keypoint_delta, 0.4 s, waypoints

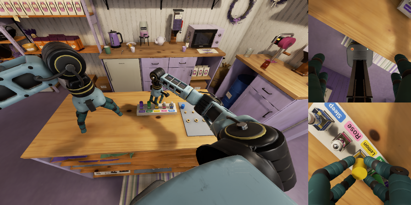R 20 535 509, 0 100 1, -63 1 -77, 13, tips 19 -15 131, 19 15 131, -19 14 131, -19 -15 131. L -199 324 225, 0 100 0, 84 0 54, 112, tips 19 66 131, 19 -66 131, -19 -66 131, -19 66 131. Head -33 47. Camera 637, 0 73 68, 100 0 0

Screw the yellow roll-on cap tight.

R501497501466500500531500499t500500500i500500501m500499500r500500500 L500500500 E504501
